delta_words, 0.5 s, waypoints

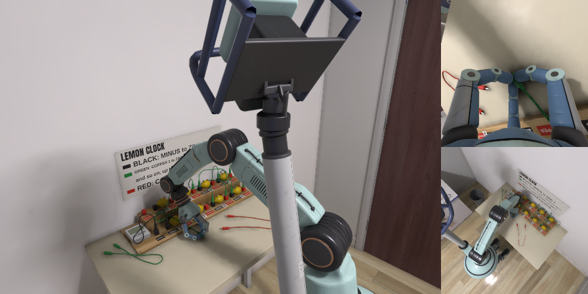R -102 689 866, 45 85 -28, -72 53 45, 7, tips 0 -12 129, 10 3 132, -12 4 131. Base. Camera 697, -1 34 94, 100 4 0

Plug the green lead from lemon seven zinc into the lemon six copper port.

R right 27 up 78 away 31 tipnear 1 cw 4 tipleft 12 close 7t500502500i487497490m512496492 B500500500
